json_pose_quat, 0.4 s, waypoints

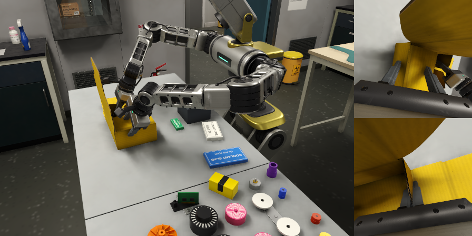R 563 -118 25, 45 0 -89, -1 -100 0, 2. L 541 98 87, 30 -53 -79, 0 -83 56, 58. Base. Camera 659 970 623, -28 -81 -51, -94 34 -2
{"right": {"position": [0.563, -0.118, 0.025], "rotation": [0.002, 0.973, -0.002, 0.232], "gripper": 0.002}, "left": {"position": [0.541, 0.098, 0.087], "rotation": [0.289, 0.945, 0.044, 0.146], "gripper": 0.058}, "base": [0.000, 0.000, 0.000]}

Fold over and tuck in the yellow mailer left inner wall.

{"right": {"position": [0.564, -0.119, 0.020], "rotation": [-0.001, 0.970, -0.002, 0.243], "gripper": 0.000}, "left": {"position": [0.542, 0.094, 0.073], "rotation": [0.157, 0.972, 0.028, 0.175], "gripper": 0.051}}
